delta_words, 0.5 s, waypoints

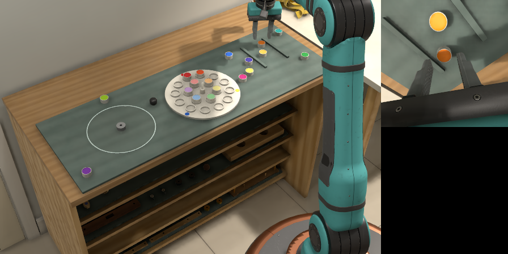R 237 1066 1588, 0 100 0, -100 0 -7, 40. Camera 1123, -1 69 72, 100 2 0

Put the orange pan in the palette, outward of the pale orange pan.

R down 28 away 1
